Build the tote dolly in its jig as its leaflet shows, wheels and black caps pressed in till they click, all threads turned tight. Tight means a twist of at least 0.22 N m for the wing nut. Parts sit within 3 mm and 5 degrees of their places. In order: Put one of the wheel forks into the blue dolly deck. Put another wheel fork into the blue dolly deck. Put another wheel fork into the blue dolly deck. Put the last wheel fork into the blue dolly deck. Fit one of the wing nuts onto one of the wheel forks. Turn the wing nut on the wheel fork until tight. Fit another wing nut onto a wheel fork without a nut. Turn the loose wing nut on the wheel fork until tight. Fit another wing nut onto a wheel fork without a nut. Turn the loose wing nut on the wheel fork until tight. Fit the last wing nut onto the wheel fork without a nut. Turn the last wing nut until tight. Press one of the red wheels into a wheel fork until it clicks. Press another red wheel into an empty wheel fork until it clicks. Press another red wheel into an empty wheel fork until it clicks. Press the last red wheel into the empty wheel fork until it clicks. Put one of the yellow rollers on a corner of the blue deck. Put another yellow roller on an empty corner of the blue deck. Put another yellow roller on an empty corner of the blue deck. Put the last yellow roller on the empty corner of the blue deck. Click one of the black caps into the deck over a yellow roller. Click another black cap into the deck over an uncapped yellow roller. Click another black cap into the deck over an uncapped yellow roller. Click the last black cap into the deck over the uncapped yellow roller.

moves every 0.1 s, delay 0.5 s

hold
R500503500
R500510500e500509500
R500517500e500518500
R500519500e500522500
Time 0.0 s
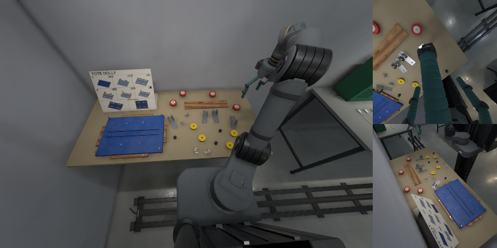C555 R598622382500600501600500506128e575545328

R500515500e500517500
R500508500e500509500
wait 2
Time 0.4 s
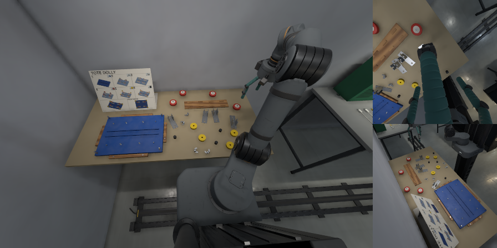C555 R598623382500600501600500506128e575545328

hold
hold
R499511499500501500460
R497523499500503500460
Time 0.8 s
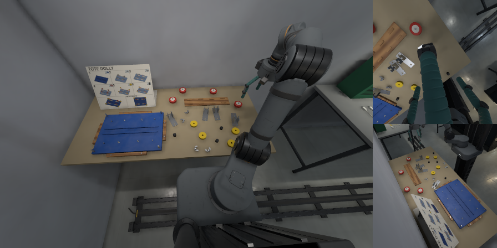C555 R598622382500600501600500506128e575545328

R495533499500504500460
R494539499500504500460
R493543499500505500460
R493543499500505500460
R494543499500505500460
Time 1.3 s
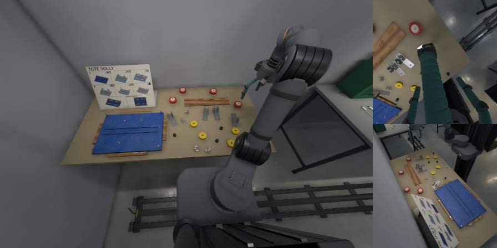C555 R597629382500600500600500503119e575545328

R494541498501505499460
R495534498501504499460
R496525499500503500460
R498514500500501500461
